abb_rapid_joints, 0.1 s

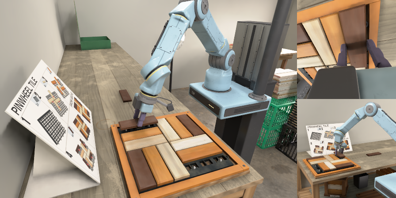R joints -24 46 10 88 -39 39 42, 622 290 925, 30 1 -95, 0 -100 -1, 45. Torso joints 539. Base. Camera 777 847 1304, -29 -85 -44, -95 32 0
MoveAbsJ [-23.7,46.5,10.0,87.5,-38.8,39.3,41.6], vmax, fine, tool0;
g_MoveTo 45.2;
Set_torso [538.5];
Set_base [0.0,0.0,0.0];

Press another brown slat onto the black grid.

MoveAbsJ [-24.0,47.5,9.5,86.9,-39.0,38.7,42.0], vmax, fine, tool0;
g_MoveTo 35.8;
